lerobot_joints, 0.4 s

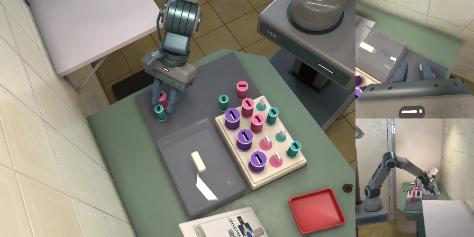R joints 66 37 69 115 -57 26 -155, 607 -79 130, 55 11 -83, 19 -98 0, 35. Torso joints 479. Camera 781 285 874, -20 -37 -91, -70 70 -13
{"j1.pos": 66.3, "j2.pos": 36.8, "j3.pos": 69.5, "j4.pos": 114.8, "j5.pos": -57.4, "j6.pos": 25.7, "j7.pos": -155.1, "grip.pos": 32, "t1.pos": 478.9}

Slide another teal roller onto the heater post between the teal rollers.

{"j1.pos": 61.5, "j2.pos": 35.9, "j3.pos": 59.9, "j4.pos": 114.6, "j5.pos": -62.8, "j6.pos": 19.8, "j7.pos": -146.9, "grip.pos": 32, "t1.pos": 478.9}
